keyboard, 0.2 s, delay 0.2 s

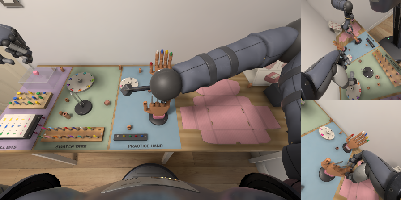R 50 409 292, 16 99 1, -1 -1 100, 22, tips 16 28 125, 23 65 125, 6 65 125, -10 42 63, -22 40 57. L -410 267 318, 0 100 0, -100 0 -9, 14, tips 17 -26 106, 17 -68 108, 7 -44 74, -10 -40 66, -21 -39 60. Base. Head 0 56. Camera 591, 0 83 56, 100 0 0

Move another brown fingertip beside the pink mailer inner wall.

R> r15 ring 0 -1 1 little 1 0 1
